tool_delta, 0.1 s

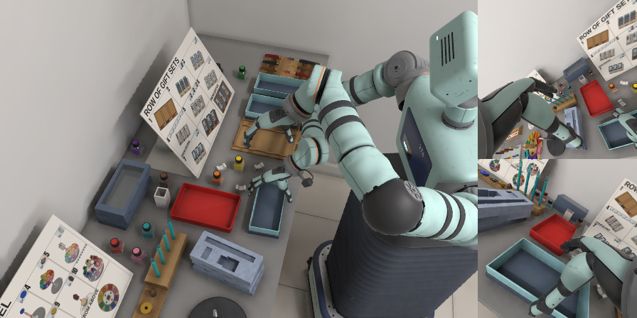R 88 1078 684, -7 95 -30, -98 0 22, 81, tips 13 -19 99, 17 98 99, 3 99 101. L 67 767 643, 0 100 0, 100 0 4, 81, tips 13 10 103, 18 -89 104, 3 -90 105. Base. Camera 1142, 0 79 61, 100 0 0

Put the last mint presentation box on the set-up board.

R499500502500500500500i500500500m500500500 L500500500 B500500500
